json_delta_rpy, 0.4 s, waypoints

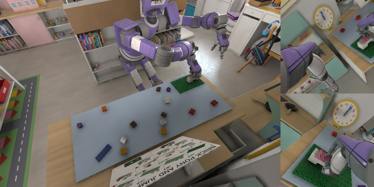R 480 86 60, 2 0 -100, 97 -26 2, 8, tips 17 30 105, 18 63 106, 6 45 63, -10 43 57. L 498 310 163, 1 0 -100, -90 43 0, 71, tips 15 12 123, 15 -104 124, 6 -44 74, -10 -41 66. Base. Camera 789 -665 753, -51 38 -77, 65 76 -5

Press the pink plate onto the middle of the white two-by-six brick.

{"right": {"position": {"x": -0.6, "y": -0.1, "z": -3.3}, "rotation": {"roll": -0.5, "pitch": 0.7, "yaw": 0.2}, "grip": 0.06, "thumb": {"thumb_x": 0.0, "thumb_y": 1.2, "thumb_z": -0.3}, "index": {"index_x": 0.0, "index_y": -0.7, "index_z": -0.3}, "middle": {"middle_x": 0.0, "middle_y": 0.0, "middle_z": -0.3}, "ring": {"ring_x": 0.0, "ring_y": 0.2, "ring_z": 0.0}}, "left": {"position": {"x": 2.4, "y": 0.7, "z": -0.9}, "rotation": {"roll": 0.0, "pitch": 0.1, "yaw": 0.0}, "thumb": {"thumb_x": -0.1, "thumb_y": -0.3, "thumb_z": 0.1}, "index": {"index_x": -0.1, "index_y": -2.0, "index_z": -0.2}, "middle": {"middle_x": 0.0, "middle_y": 0.0, "middle_z": -0.1}, "ring": {"ring_x": 0.0, "ring_y": 0.0, "ring_z": -0.1}}, "base": {"forward": 0.1, "left": 0.1, "turn_left": 0.0}}
